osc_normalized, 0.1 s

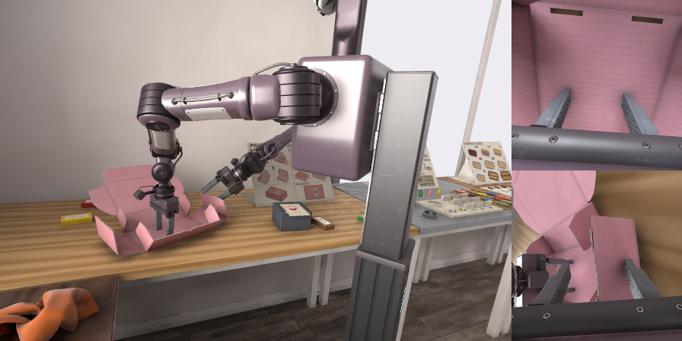R 519 -27 899, 60 48 -64, -15 -72 -68, 69. L 551 166 815, 0 1 -100, 98 -19 0, 66. Base. Camera -202 769 1261, 54 -81 -23, -83 -56 6

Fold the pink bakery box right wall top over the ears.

[-0.002, -0.011, -0.003, 0.000, 0.000, 0.000, -0.98, -0.002, 0.001, -0.013, -0.010, 0.000, 0.000, -0.20, 0.000, 0.000, 0.000]
